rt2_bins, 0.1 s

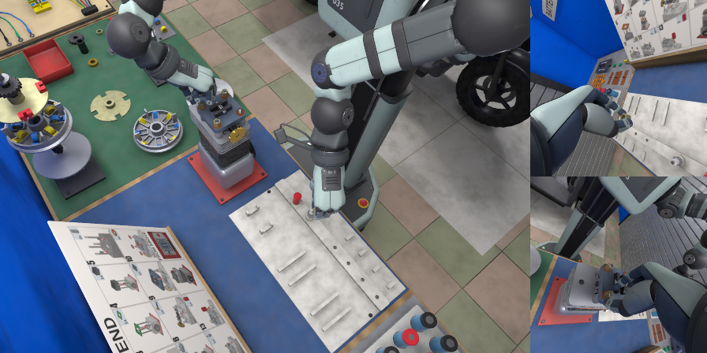R 504 -29 267, 0 0 -100, -84 55 0, 9, tips 13 24 104, 13 55 105, 5 36 62, -9 34 55. L 447 290 213, 0 0 -100, -52 -85 0, 3, tips 13 -28 104, 13 -49 105, 6 -38 52, -9 -36 47. Base. Camera 723 452 880, -31 -37 -88, -80 59 4

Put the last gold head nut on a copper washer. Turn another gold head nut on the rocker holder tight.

0 128 128 128 128 128 168 223 128 128 128 128 128 128 128 128 128 128 128 128 128 128 128 128 128 128 255 128 128 128 128 128 128 128 128 128 128 128 128 128 128 128
